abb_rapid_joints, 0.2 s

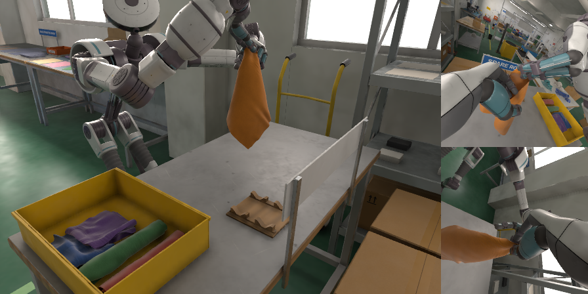R joints 119 17 -44 73 116 -99 -93, 750 65 1302, 30 53 -79, -87 49 0, 0, tips 20 49 153, 32 60 154, 6 60 153. L joints 109 58 -57 117 84 -50 81, 712 76 1229, -1 -85 -53, -100 1 1, 30, tips 21 -33 153, 30 -83 154, 6 -83 154. Torso joints 387. Base. Camera 1429 -954 1465, -57 71 -42, 78 63 1
T_ROB_R: MoveAbsJ [119.1,16.5,-43.7,73.4,115.6,-99.4,-93.5], vmax, fine, tool0;
T_ROB_R: g_MoveTo 0.0;
T_ROB_R: Set_thumb [19.6,48.5,153.2];
T_ROB_R: Set_index [31.7,60.2,154.2];
T_ROB_R: Set_middle [5.9,60.2,153.3];
T_ROB_L: MoveAbsJ [109.2,58.0,-56.7,117.3,84.1,-50.1,81.3], vmax, fine, tool0;
T_ROB_L: g_MoveTo 29.6;
T_ROB_L: Set_thumb [21.5,-33.0,152.9];
T_ROB_L: Set_index [29.6,-83.1,154.4];
T_ROB_L: Set_middle [6.0,-82.9,154.2];
Set_torso [386.9];
Set_base [0.0,0.0,0.0];

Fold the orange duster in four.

T_ROB_R: Set_thumb [24.6,76.8,140.9];
T_ROB_R: Set_index [28.8,42.3,145.3];
T_ROB_R: Set_middle [6.8,53.1,148.9];
T_ROB_L: MoveAbsJ [109.0,56.7,-57.0,116.7,83.9,-49.7,80.6], vmax, fine, tool0;
T_ROB_L: Set_thumb [21.6,-32.6,153.0];
T_ROB_L: Set_index [29.6,-82.5,154.4];
T_ROB_L: Set_middle [5.9,-82.9,153.8];
Set_base [-0.1,0.0,0.0];
